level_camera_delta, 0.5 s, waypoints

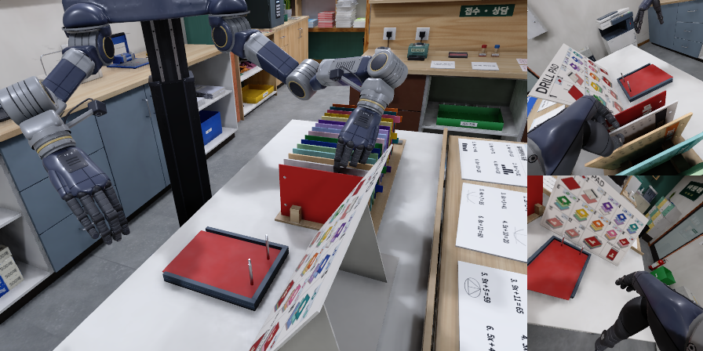R -313 374 547, 0 100 0, 77 0 -64, 96, tips 15 -12 123, 21 106 124, 4 106 125, -13 107 122, -28 104 102. L 149 404 759, -25 96 12, 42 0 91, 4, tips 15 -33 124, 15 -61 125, 6 -44 74, -10 -40 66, -22 -39 60. Base. Camera 562, -3 48 87, 100 6 0

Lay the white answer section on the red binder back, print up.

R500500500 L500507500500500499501t500500500i500500499m500500501r500500500l500500501 B500500500
